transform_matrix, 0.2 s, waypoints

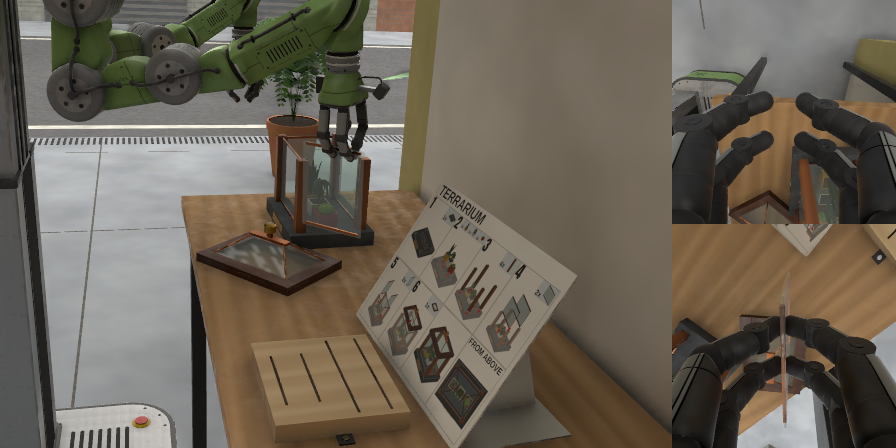R 523 -310 304, 8 4 -100, -71 -70 -8, 0, tips 19 -6 146, 18 6 147, -18 6 146, -18 -6 146. L 438 439 250, 0 0 -100, 100 4 0, 16, tips 18 16 146, 18 -16 146, -18 -16 147, -18 17 147. Base. Camera 166 -1593 672, 25 90 -36, 97 -24 6
right matrix: 0.696 -0.714 0.078 0.523 -0.718 -0.696 0.037 -0.310 0.027 -0.082 -0.996 0.304; gripper: 0.000; thumb: 0.019 -0.006 0.146; index: 0.018 0.006 0.147; middle: -0.018 0.006 0.146; ring: -0.018 -0.006 0.146
left matrix: -0.036 0.999 -0.002 0.438 0.999 0.036 0.001 0.439 0.001 -0.002 -1.000 0.250; gripper: 0.016; thumb: 0.018 0.016 0.146; index: 0.018 -0.016 0.146; middle: -0.018 -0.016 0.147; ring: -0.018 0.017 0.147
base: 0.000 0.000 0.000

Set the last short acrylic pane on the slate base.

right matrix: 0.773 -0.631 0.072 0.543 -0.634 -0.772 0.046 -0.259 0.026 -0.081 -0.996 0.322; thumb: 0.019 0.025 0.125; index: 0.018 -0.037 0.112; middle: -0.018 -0.035 0.114; ring: -0.018 0.033 0.114
left matrix: -0.036 0.999 -0.002 0.438 0.999 0.036 0.000 0.439 0.000 -0.002 -1.000 0.250; index: 0.018 -0.016 0.147
